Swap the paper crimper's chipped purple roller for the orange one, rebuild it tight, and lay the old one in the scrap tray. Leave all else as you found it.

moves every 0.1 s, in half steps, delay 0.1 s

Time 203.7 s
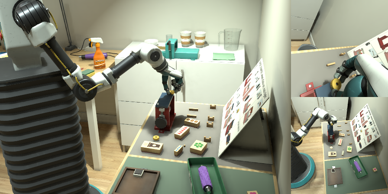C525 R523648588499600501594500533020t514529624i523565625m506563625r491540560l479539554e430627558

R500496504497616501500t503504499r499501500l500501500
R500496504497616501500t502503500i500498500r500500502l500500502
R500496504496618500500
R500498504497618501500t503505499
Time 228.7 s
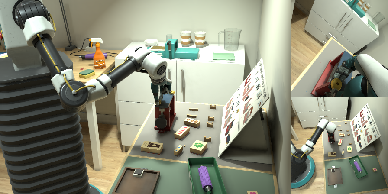C525 R506648562500600500533501594019t515530624i524564625m507564625r490541561l479539555e430614507

R498496503501606498500t502506499r500501497l500501498
R498496503499606497500i499496499l500501498
R499496502498606499500m500498499
R499496502497606501500t502505499i499497499m501499500r499501499l500501499
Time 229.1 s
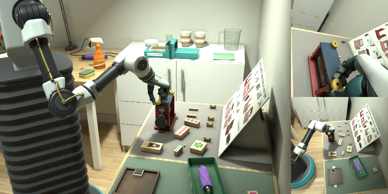C525 R506648562500600501588500547020t515529624i524564626m506563625r490541558l479540553e417625517

R499498502497612501500t502504499r499501500l500501500
R499498502497614501500t501503499i499498499m501500500r500500502l500500501
R499496502497618501500l501499502
R498496503497620501500r500499503l501499503
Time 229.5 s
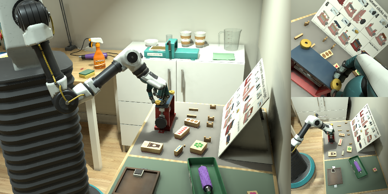C525 R506648562500600501596500473021t515528624i524565625m507564625r490542558l478541552e413633547

R500496504497614501500t502508498i500496499m499498499r500500501l500500501
R500496504499606502500t503513497i500494499m499495498r500501499
R501496503497574501500t504516495i499493498m499494497r500501498l500501498
R501496503497538501500t504515496r500501497
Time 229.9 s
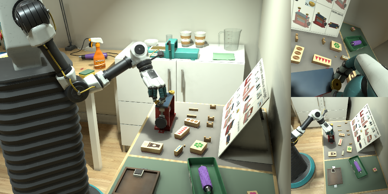C525 R506648562500600501549501413020t514528624i524564625m506563625r490542560l478540554e422629564

Rt505514497m500496499l500501498
hold
Rt505513497i499495499r499501499
R501496503500494500500t503509498i500497499m500498499r500500499
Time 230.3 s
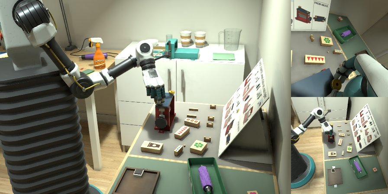C525 R506648562500600500534500406020t514529624i523563625m506563625r490542557l478542552e425628567

R501496503500480500500t500502500i500499500m500499500r500499500
R499498502500458500500t500498500i500501500m500502500r500500501
R499498502500424500500t500497500i500503500m500504500
R499498502500396500500t500496500i500504500m500505500
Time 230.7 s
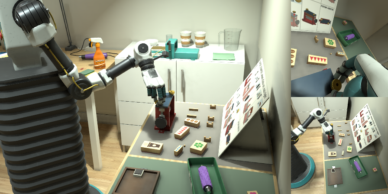C525 R506647562500600500546500411022t514527625i523564625m506563625r490542557l478542552e422629565

R497496501500384500500
R497496501500384500500
R497496501500388500500i500501500m500501500r500499502l501498502
R496496502501390498500t501500500i500501500m500501500r500498504l500499503
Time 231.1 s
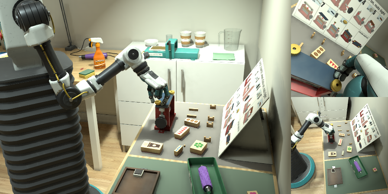C525 R506648562500600500595500468030t514523625i523568625m506568625r490543557l478542552e414633549

R498496503501390498500i500501500m500502500r500500504l500500504
R496498502502394501500i500501500r500500504l500499503
R496498502502394501500l500500502
R498498503502396501500r500500502l500500502
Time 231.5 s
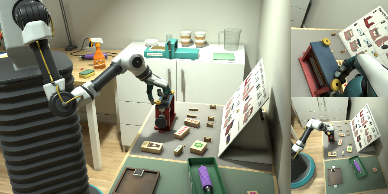C525 R506648562501600499591500542032t515523625i523569625m506570625r490542562l478540556e416627520

R499498502502394501500r500500502
R500496500501392503500
R500496500501392503500r500499501l501500501
R501496503502386501500r500499501
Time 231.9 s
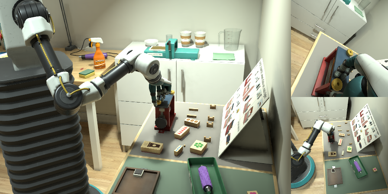C525 R506648562500600499538501593032t515523625i523570625m506570625r490541565l478540558e428615507

R500494504502394501500t500506500i500495500m500496500r500499501l501499502
R498494503502422501500
R496494502501452503500m500496500l500499501
Rt501503499i500500499m500500499
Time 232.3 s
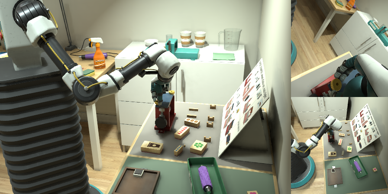C525 R506648562501600500470500595025t515527625i524566625m506567625r490540566l479540560e441613519

R497496501500508500500t501510497i500497499m500497499r500500498l500500498
R498498499500550500500t501513496i499495499m500496499r500500497
R497496501500584500500t501509498i499497500m500498500r500500497l501500497
R496496502500602500500t502510498i499495499m500497499r500500497l501501497
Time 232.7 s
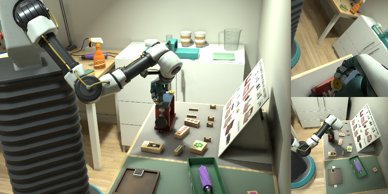C525 R506648562500600500474500597021t514529624i524565625m506565624r490540564l479539558e441613518

R496496502500606500500t502512497i499493498m500496498r500500497
R498496503500606500500t503514496i499492498m500495498r500500497l500500498
R498496503501606498500t503515495m500494498r500500497l500500498
R498496503499606497500t504517495i499490498m500493498l500500498
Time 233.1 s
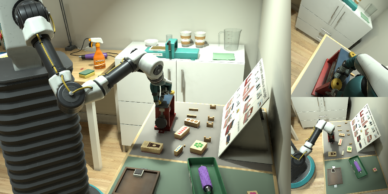C525 R506648561499600500545501590020t514530624i523565625m506565624r490540561l479540555e427615506

R498496503498604499500t503517495i499491497r500501497l500501498
R500496504498604499500t503515496i499491497l500501498
R500496504498608499500t503513497i499493498m499495499
R501496503498612499500t503510498i499495499m499497499r499501499l500501499
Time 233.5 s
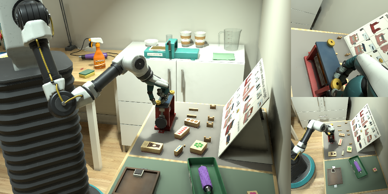C525 R506648562500600501593500537019t514530624i524564625m507564624r490541557l478541552e416627521

R501498503499616502500t503509498i499496499m500499499l500501499
R501498503497616501500t503507498i499497499r500502499
R501498503496618502500t502506499i499498499m500501500r500501501l501500501
R501496503496616502500t502505499r500500502l501499502
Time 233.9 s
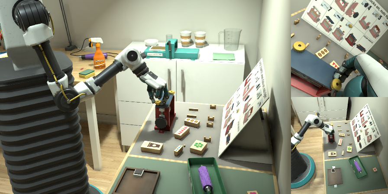C525 R506648562500600501591500459021t515529625i524564625m506564624r490542556l478542551e414633551

R501496503497610501500t502509498i500497499m500499500
R499496502497588501500t503513497i500495499m500496499
R499496502497546501500t504514496r500501499l500500499
Rt504513497r500501498
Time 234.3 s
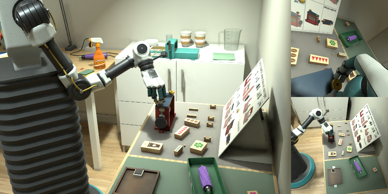C525 R506648562500600500540500409021t514528625i524564625m506564624r490542558l479541553e423628566

Rt504511497i499496499m500498499l500501498
Rt504509498i499497499m500499500
Rt503507499i499498500
R499496502499486502500t501503500i500499500l500499501
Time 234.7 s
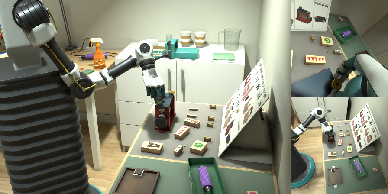C525 R506648562500600500534500406021t515528625i524564625m506564624r490543556l478542551e425628567

R499496502499468502500t500499500i501501500m500501500
R499498502502434501500t500498500i501503500m500503500
R497498501502404501500t500496500i500505500m500505500
R496498500500386500500i500504500
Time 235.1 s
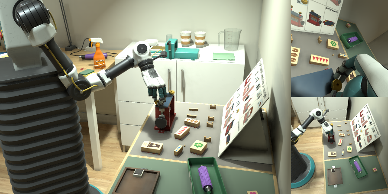C525 R506648562500600500555500416024t515526625i524565625m506565625r490543556l478541552e421630564

R496496500498380499500r500499502l501500502
R497496501499384497500t500499499i500501500r500497503l500500502
R498496503501390498500m500501500r500498506l501498505
R498498503502394501500r500500504
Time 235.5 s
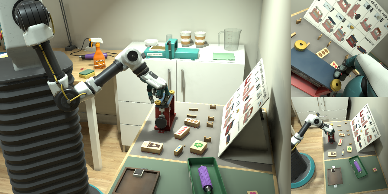C525 R506648561500600499598500482031t514523625i524569625m506569625r490541558l478541553e413633545

R498498503502394501500r500500503l500500503
R497498501502394501500r500500502l500500502
R497496501502394501500t501500500r500499503
R499496502502392501500r500500502
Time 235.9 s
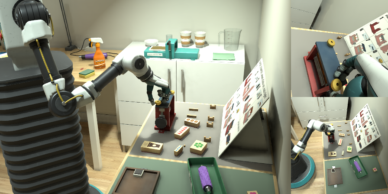C525 R506648562500600499585500553032t514523624i524569625m506570625r490540563l478540558e418624516

R499496502502394501500r500500502l501500501
R501496503502394501500
R501496503502388501500l500500501
R501496503502388501500t500504500i500495500m500496500
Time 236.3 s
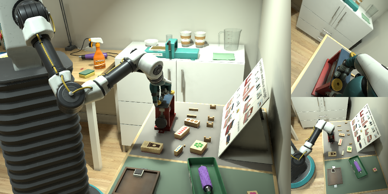C525 R506648562500600499526501597032t515523624i524569625m506570625r490540566l479539559e430614508

R499496502502410501500
R496494502502440501500t500504500m500496500
R496494500499472502500t500501500i499500500m500500501
R497496501499496502500t500507498i499496499m500498499r500500499l500500499
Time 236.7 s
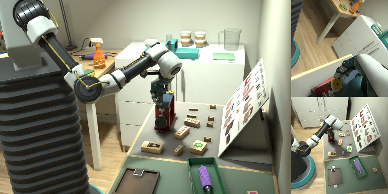C525 R506648562500600501465499594024t515526624i524565625m506566625r490540566l478539560e442613521

R498498499497536501500t501515496i499492498m500494498r500500497l501500497
R498498499498576499500t502520494i499490497m500491496
R497496501500600500500r500500497l501501497
R496496502501604498500i498489497m500491497r500500497
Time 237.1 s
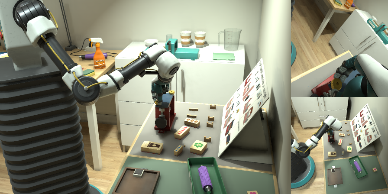C525 R506648562500600499486501599020t515530623i524564625m506564624r490540564l479539557e439614515

R496496502501606498500r500500497l500500498
R498496503501606498500t503518494r500500497l500500498
R498496503500606500500t503518495m499492497r500500497l500500498
R498496503500606500500t503516495i499490497m499493497l500501498
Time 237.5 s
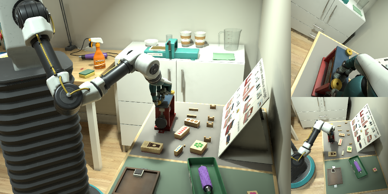C525 R506648562500600500556500583020t514529624i524564625m507564625r490540560l479540554e425617507

R499496502498608499500t503513497i499492498m499495498r500501498l500501498
R499496502498606499500t503510497i499494498m500496498l500501498
R501496503498610499500t503508498i498495498m500497499
R501498503497614501500t502507498m500498499r499501499l500501499
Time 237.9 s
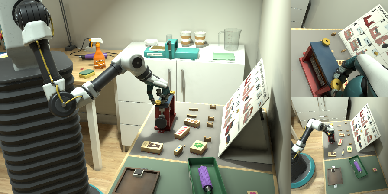C525 R506648562500600501597500524020t515529624i524564625m506564625r491541557l478541552e414630527

R499498502497618501500t502509498i499495499
R499496502497620501500t502514496i499493498m500496498r499501499
R499496502497618501500t503518495i499491498m500494498r500502499
R501496503497612501500
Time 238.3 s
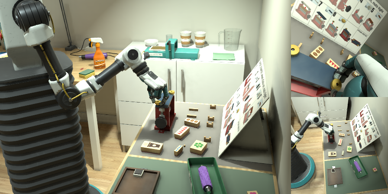C525 R506648562500600501585500447021t515528624i524563625m506564624r490542556l478542551e415633555

R499496502497598501500t503518495i499491497m500493498
R499496502497560501500t503516495m500494498
R499496502499522502500t503514496i499493498m500495498
Rt503512497i499495499m500496499
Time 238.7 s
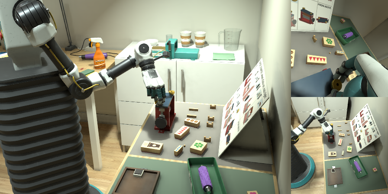C525 R506648562501600500536500407019t515528624i524562625m506563624r490543556l478542551e424628566

Rt503510498i499496499m500497499
Rt503509498
R499496502499490502500t501504499i499498499m500499499
R497496501499476502500t500500499i500500499m500500499
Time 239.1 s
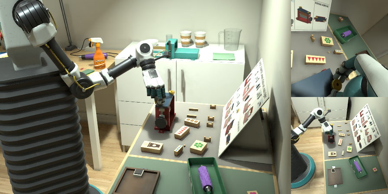C525 R506648562500600500534500406020t515528624i524562625m506564625r490543556l478542551e425628566

R497498501500446500500t500498500i500502500m500502500
R497498501500412500500t500497500i500504500m500504500
R497498501500388500500t500497500i500504500m500504500
R497496501501384498500t500498500i500505500m500503500r500499501l500500501
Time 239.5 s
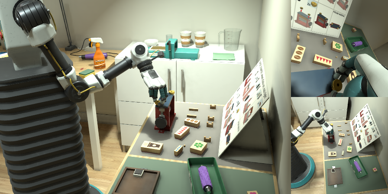C525 R506648562499600500565500424025t515525624i524565625m506566624r490543556l478542551e419631562

R497496501501384498500r500498504l501498503
R497496501501386498500m500502501r500499503l501497504
R496496502500392500500r500499506l500499503
R498496503500396500500l500499502
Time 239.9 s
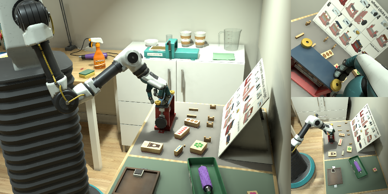C525 R506648561500600499600500495031t515523624i524569625m506569625r490541559l479540554e413633539

R498496503502396501500l500500502
R498498503502394501500r500500502
R496498502502394501500r500500502l500500502
R499496502502394501500r500500502
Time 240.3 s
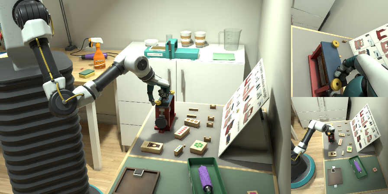C525 R506648562500600499577501564032t515523624i524570625m506570625r490541564l478539556e420622512

R500494500503392502500l500500502
R502496501503388502500r500499501l501500502
R501496503502384501500t500501500i500499500m500498500
R500494504502404501500t500504500i500496500m500495500
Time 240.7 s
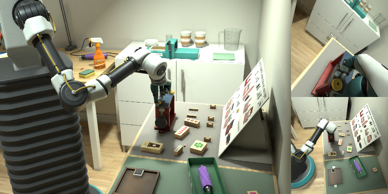C525 R506648561501600499512501599032t515523624i524570625m506570625r490541566l478539559e433614510

R498494503501434503500
R496496500499464502500t500504500i500496500m500496500
R496496500t500499500i499500500m500499500
R497496501500524500500t501506499i499498500m500497499r500500499l500500499
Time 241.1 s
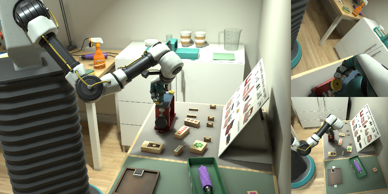C525 R506648562500600500462500592024t515527624i524566625m506565625r490540566l479539559e443613522

R497496501500566500500t502514496i499494498m500493497r500500497l500500497
R496498500500594500500t502518495i499492498m500492497
R496496500500606500500t502518495i499491498m500492497r500500497l501500497
R496496502500608500500i499491497r500500497
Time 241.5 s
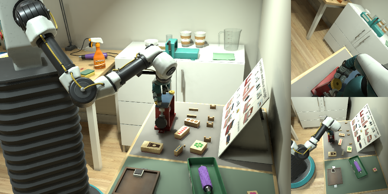C525 R506648562500600500498500600019t514530623i524564625m506563625r490540564l479539557e436614512

R498496503500608500500t503516495r500500497l501501498
R498496503501606498500t503513496i498492497m499493497r500500497l500500498
R498496503501606498500t504511496i498494498m499494497r500500497l500500498
R498496503501606498500t504510497m499494498l500500498
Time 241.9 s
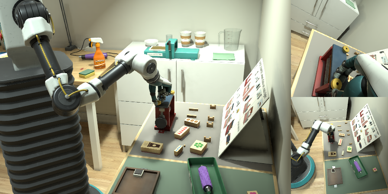C525 R506648562499600500566501575019t514530624i524564625m506563625r490540560l479540554e423619508

R498496503498608499500t503512496r500501498l500501498
R500496504498608499500t503516495i499492497m500493497
R500496504498612499500t502517495i499491498l500501499
R501496503497616501500t503519495i499490498m500492497r499501499l500501499
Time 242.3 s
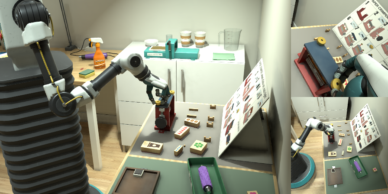C525 R506648562500600501599500511019t515530623i523564625m506562624r491540557l479540552e413631533

R501496503497618501500t503519494
R501496503497618501500t503518495r500501499
R499496502498616499500t503514496i499493498m500494498r500502499
R499496502498606499500t503510498i499496499m500496499
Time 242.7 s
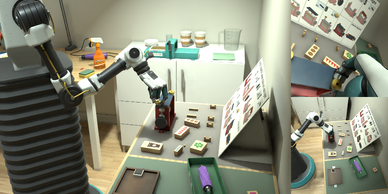C525 R506648562500600501576501435018t514530624i524563625m506562624r490541557l478541551e416632559

R499496502497572501500t503507499i499497499m500498500
R499496502497534501500t503505499i499498499m500499500
R499496502t503504499i499499499r500500501l500500501
Rt503503500m501500500r500499502l500499502
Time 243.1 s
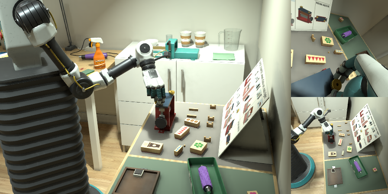C525 R506648562500600500534500406020t514528624i524563625m506563625r490543556l478541551e425628567

Rt502504499r500499503l501499503
R499496502500494500500t501502500i500499500r500500501l501500501
R499496502500480500500t500501500m499500500r500501499l500501499
R499498502500456500500t499498500i500502500m499501500
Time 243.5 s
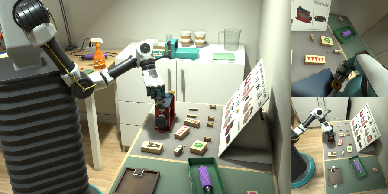C525 R506648562500600499535500406021t515528624i523564625m507563625r490542559l479541553e425628567

R499498502500422500500t500496500i500504500m499504500r500500498
R497498501500394500500t500496500i500505500m500504500r500500499l500500499
R497496498501384498500i500502500m500505500r500499500l500499500
R497496501501384498500t500499500i500501500r500499504l500500502
